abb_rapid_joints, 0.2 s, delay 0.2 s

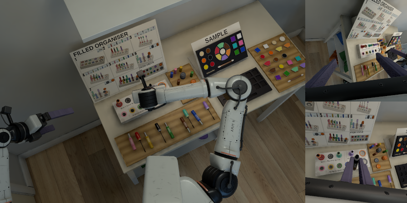R joints 119 51 -111 115 -104 92 -92, 505 -314 210, 40 -36 -85, -49 -86 13, 16. L joints 93 29 -75 62 116 -78 24, 607 65 262, 9 -66 -74, -21 -74 64, 128. Torso joints 331. Base. Camera 105 -12 1284, 30 -23 -92, -62 -78 -1
T_ROB_R: MoveAbsJ [119.1,51.2,-110.9,115.2,-104.5,91.8,-91.6], vmax, fine, tool0;
T_ROB_R: g_MoveTo 15.8;
T_ROB_L: MoveAbsJ [92.7,29.1,-74.6,62.2,115.8,-77.7,23.6], vmax, fine, tool0;
T_ROB_L: g_MoveTo 128.0;
Set_torso [331.0];
Set_base [0.0,0.0,0.0];

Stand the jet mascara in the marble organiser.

T_ROB_R: MoveAbsJ [108.7,33.7,-118.0,114.9,-132.7,91.1,-62.0], vmax, fine, tool0;
T_ROB_R: g_MoveTo 0.0;
T_ROB_L: MoveAbsJ [92.6,29.2,-74.6,62.4,115.8,-77.6,23.6], vmax, fine, tool0;
